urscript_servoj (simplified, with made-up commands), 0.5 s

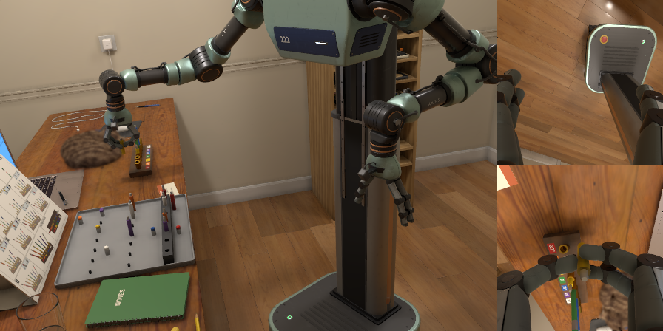R joints 13 45 76 34 -92 20, 451 -579 884, -3 -17 -99, 87 -50 6, 0, tips 0 -10 129, 12 7 130, -12 6 130. L joints -57 14 141 8 -83 101, 131 260 841, 0 0 -100, 0 -100 0, 126, tips 0 75 145, 12 -74 147, -12 -74 147. Torso joints 788. Base. Camera 960 909 1429, -52 -76 -40, -80 60 -9
right: servoj([0.2208, 0.7870, 1.3260, 0.5929, -1.6119, 0.3444])
right: rq_move(255)
right: set_thumb([0.000, -0.010, 0.129])
right: set_index([0.012, 0.007, 0.130])
right: set_middle([-0.012, 0.006, 0.130])
left: servoj([-0.9948, 0.2436, 2.4550, 0.1353, -1.4480, 1.7594])
left: rq_move(0)
left: set_thumb([0.000, 0.075, 0.145])
left: set_index([0.012, -0.074, 0.147])
left: set_middle([-0.012, -0.074, 0.147])
set_torso([0.788])
set_base([0.000, 0.000, 0.0000])

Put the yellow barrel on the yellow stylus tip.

right: servoj([-0.0459, 1.0710, 1.3369, 0.8772, -1.4216, 0.6031])
right: rq_move(254)
right: set_thumb([0.000, -0.006, 0.127])
right: set_index([0.012, 0.004, 0.128])
right: set_middle([-0.012, 0.003, 0.128])
left: servoj([-0.9937, 0.2444, 2.4547, 0.1357, -1.4489, 1.7600])
set_base([0.000, 0.000, 0.0002])
